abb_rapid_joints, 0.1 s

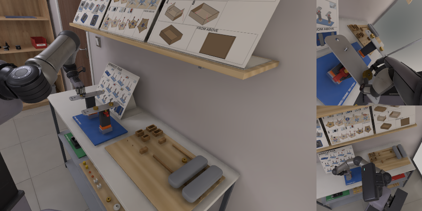R joints 114 2 34 73 133 90 -7, 482 -86 172, 0 0 -100, -64 -77 0, 11, tips 14 22 91, 14 55 92, 6 38 53, -9 36 47. Torso joints 820. Base. Camera -430 -633 655, 88 9 -47, 13 -99 5
MoveAbsJ [114.2,1.9,34.4,73.5,133.5,90.1,-6.8], vmax, fine, tool0;
g_MoveTo 11.2;
Set_thumb [13.8,22.4,90.8];
Set_index [14.5,54.5,91.8];
Set_middle [5.5,37.7,52.8];
Set_ring [-9.1,36.0,46.5];
Set_torso [819.5];
Set_base [0.0,0.0,0.0];

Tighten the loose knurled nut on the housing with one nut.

MoveAbsJ [113.7,1.9,34.4,72.4,134.4,90.5,-5.8], vmax, fine, tool0;
g_MoveTo 0.0;
Set_thumb [14.9,29.7,87.9];
Set_index [15.8,46.4,88.1];
Set_middle [5.5,37.7,52.7];
Set_ring [-9.1,36.1,46.4];
